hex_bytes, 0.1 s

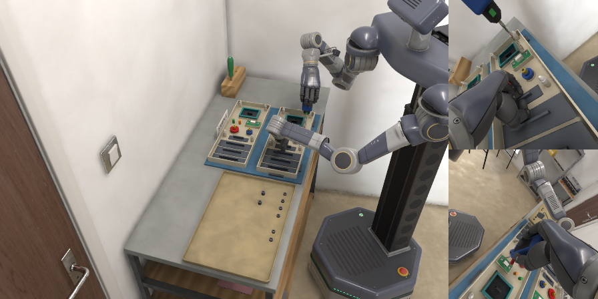R 312 1032 1454, -3 100 -2, -5 -3 -100, 24, tips 18 28 124, 22 58 123, 2 77 127, -13 75 122, -29 68 109. L 200 1223 1374, 0 100 1, -33 1 -94, 3, tips 18 -34 103, 18 -61 106, 7 -44 66, -10 -42 58, -21 -41 53. Base. Camera 1228, -3 66 75, 100 5 0

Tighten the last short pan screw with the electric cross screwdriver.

7FB7F77FB7FD80671CE69800800800800800800800800800800800800800800800800800800800800800F79800800800800800800800800800800800800800800800800800800
